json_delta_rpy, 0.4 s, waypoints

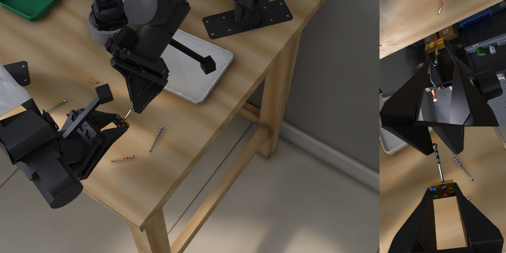R 303 -42 886, -35 62 -70, 90 43 -7, 30. L 295 2 922, 29 -67 -68, 93 3 37, 32. Camera 826 -34 1676, -51 12 -85, 28 96 -3

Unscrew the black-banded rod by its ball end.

{"right": {"position": {"x": -0.2, "y": -0.4, "z": -0.8}, "rotation": {"roll": 0.1, "pitch": 0.2, "yaw": 0.2}, "grip": 0.26}, "left": {"position": {"x": -4.0, "y": -2.0, "z": -1.9}, "rotation": {"roll": 25.9, "pitch": -26.0, "yaw": -42.2}}}
